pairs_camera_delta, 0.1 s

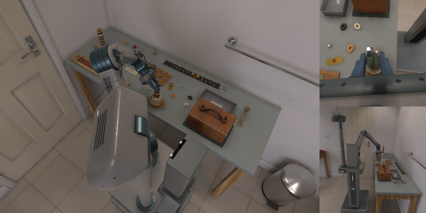R -15 -115 1240, 55 66 51, -41 74 -52, 27. Base. Camera 1118, 3 -57 -82

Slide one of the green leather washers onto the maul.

position x=+0 y=+0 z=+0 rotation rx=+0.4 ry=-0.1 rz=+0.0 grip=+16 | base forward=+0 left=+0 turn_left=+0.0
